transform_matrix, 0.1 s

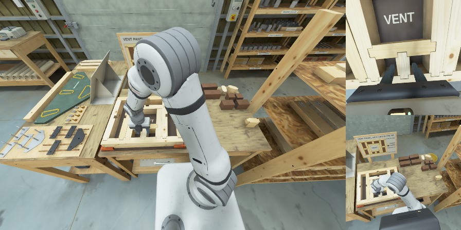R 361 317 94, -1 0 -100, -1 -100 0, 48. Base. Head -2 52. Camera -1 148 718, 62 -2 -79, -4 -100 0
matrix: 1.000 -0.008 -0.009 0.361 -0.008 -1.000 0.000 0.317 -0.009 0.000 -1.000 0.094; gripper: 0.048
base: 0.000 0.000 0.000
head: -0.037 0.907

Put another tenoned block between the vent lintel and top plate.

matrix: 0.998 -0.060 -0.009 0.363 -0.060 -0.998 0.001 0.294 -0.009 0.000 -1.000 0.129
head: -0.036 0.905
